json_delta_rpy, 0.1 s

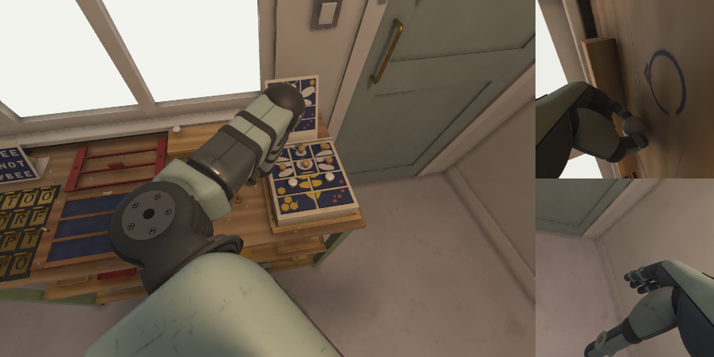R 430 -357 359, 0 0 -100, 100 0 0, 81, tips 13 -10 103, 18 89 104, 3 90 105, -11 90 102. L 306 536 18, -49 52 -70, -73 -69 0, 12, tips 14 -22 104, 14 -56 105, 5 -37 56, -9 -34 51. Base. Head 47 58. Camera 101 50 713, 36 38 -85, 73 -69 0

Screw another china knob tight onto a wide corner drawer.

{"left": {"position": {"x": -0.1, "y": -0.3, "z": 0.5}, "rotation": {"roll": -0.1, "pitch": -0.1, "yaw": 0.0}, "grip": 0.00, "thumb": {"thumb_x": -0.6, "thumb_y": 5.0, "thumb_z": 2.3}, "index": {"index_x": -1.2, "index_y": -4.5, "index_z": 2.5}, "ring": {"ring_x": 0.0, "ring_y": -1.0, "ring_z": -1.3}}}
